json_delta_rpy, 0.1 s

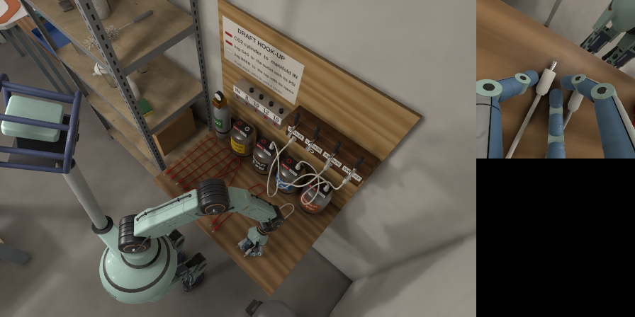R 270 -319 17, -53 9 -84, 8 100 6, 24, tips 0 -34 147, 15 8 147, -7 5 146. Base. Camera 4 -505 1444, 36 33 -87, 68 -74 0

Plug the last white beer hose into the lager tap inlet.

{"arm": {"grip": 0.12, "thumb": {"thumb_x": 0.0, "thumb_y": 4.8, "thumb_z": -0.1}, "index": {"index_x": -6.6, "index_y": -1.6, "index_z": -1.0}, "middle": {"middle_x": 7.0, "middle_y": -2.0, "middle_z": -1.0}}}
